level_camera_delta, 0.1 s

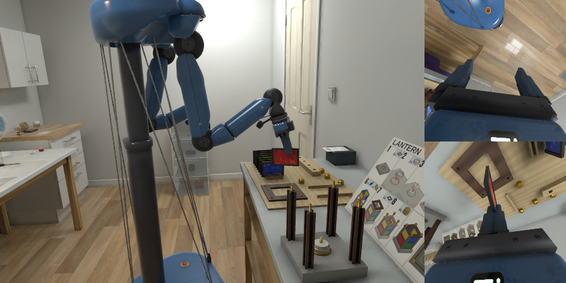R 295 326 1110, 28 96 -9, 35 -1 94, 5. L -73 402 1611, 0 100 0, -36 0 93, 94. Base. Camera 512, -1 24 97, 100 5 0

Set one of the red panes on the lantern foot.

R505482450496517496495 L500500500 B500500500
